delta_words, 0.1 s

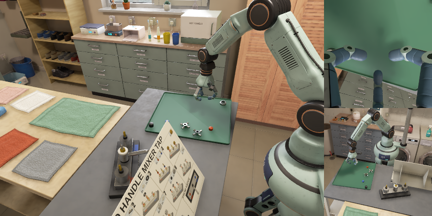R 197 648 972, -2 100 0, -94 -1 35, 42, tips 0 -30 133, 25 14 133, -25 15 132. Base. Camera 738, -3 59 81, 100 5 0

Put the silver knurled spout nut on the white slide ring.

R right 57 down 13 away 28 ccw 4 open 1t500501499i501501500m499500500
